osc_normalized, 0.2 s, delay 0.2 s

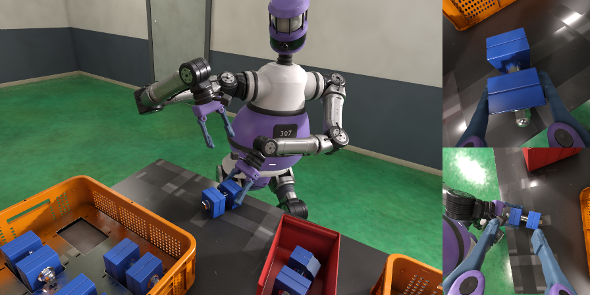R 417 -367 257, 22 35 -91, 36 -90 -26, 62. L 429 -322 43, 29 -65 -71, -91 -42 0, 76. Camera 1124 -555 622, -85 23 -48, 23 97 6

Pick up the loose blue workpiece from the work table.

[0.000, 0.000, 0.000, 0.000, 0.000, 0.000, -0.24, -0.016, 0.036, 0.155, 0.050, 0.020, -0.011, -0.31]
